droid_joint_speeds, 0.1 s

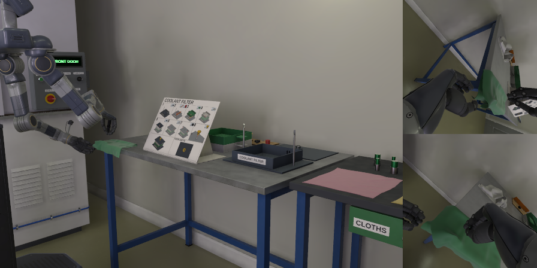R joints 15 38 -72 88 8 -76 52, 503 12 922, 0 0 -100, 99 15 0, 0, tips 14 44 123, 22 52 126, 4 51 125, -12 50 122, -27 53 109. L joints -49 12 92 65 58 -79 8, 457 133 842, 15 -99 0, -79 -12 60, 29, tips 15 -25 124, 21 -68 125, 4 -69 126, -13 -70 122, -28 -71 109. Torso joints 682. Base. Camera -542 -1869 1270, 68 72 -17, 72 -69 -1

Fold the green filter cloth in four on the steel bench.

[0.00, 0.00, 0.00, 0.00, 0.00, 0.00, 0.00, 1.00, 0.000, 0.000, 0.000, 0.000, 0.000, 0.000, 0.000, 0.000, 0.000, 0.000, 0.000, 0.000, 0.000, 0.000, 0.000, 0.00, 0.00, 0.00, 0.00, 0.00, 0.00, 0.00, 0.70, 0.000, 0.000, 0.000, 0.000, 0.000, 0.000, 0.000, 0.000, 0.000, 0.000, 0.000, 0.000, 0.000, 0.000, 0.000, 0.000, 0.000, 0.000, 0.00]
